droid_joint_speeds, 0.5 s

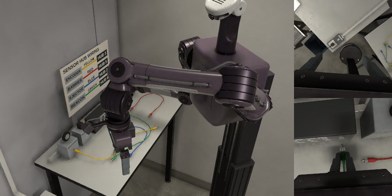R joints -9 9 50 85 -30 -63 28, 335 -588 49, 24 -25 -94, -72 -70 0, 13. L joints 138 30 -129 85 -84 41 133, 527 227 500, 0 0 -100, 0 -100 0, 110. Torso joints 926. Base. Camera 652 844 1146, -26 -78 -57, -95 32 0

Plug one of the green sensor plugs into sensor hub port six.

[0.05, 0.05, -0.01, -0.08, 0.01, 0.01, -0.01, 1.00, 0.00, 0.00, 0.00, 0.00, 0.00, 0.00, 0.00, 0.00, 0.000, 0.000, 0.000, 0.000]
